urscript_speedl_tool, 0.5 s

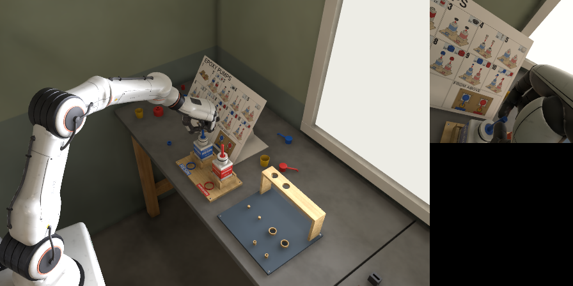R -50 948 1085, 8 100 3, 96 -9 26, 1, tips 25 50 154, 26 80 157, 9 64 89, -14 60 80, -31 59 73. Base. Camera 1942, -1 68 73, 100 1 0

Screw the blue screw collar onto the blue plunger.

speedl(in_tool([0.000, 0.000, 0.000, 0.00, 0.00, 0.00]), a=5)
rq_move(202)
set_thumb([-0.008, -0.039, 0.011])
set_index([-0.007, 0.045, 0.005])
set_middle([0.000, -0.005, 0.028])
set_ring([0.001, -0.007, 0.018])
set_little([-0.001, -0.004, 0.012])
set_base([0.000, 0.000, 0.000])
